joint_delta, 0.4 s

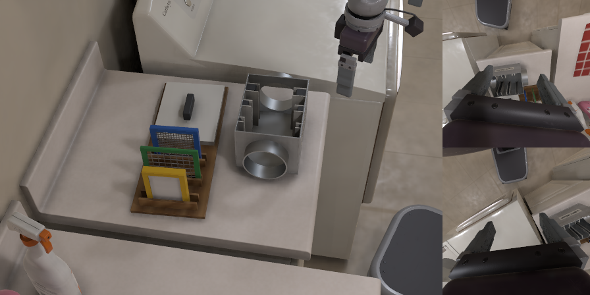R joints -42 4 17 118 0 40 42, 283 15 325, 0 0 -100, 0 100 0, 94. L joints 31 4 13 123 0 40 -31, 308 337 331, 0 0 -100, 0 100 0, 94. Torso joints 930. Base. Camera 50 1206 1174, 36 -53 -77, -86 -50 -5

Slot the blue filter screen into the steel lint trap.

R502499500502501499497500 L496499500501499500504500 B531601373
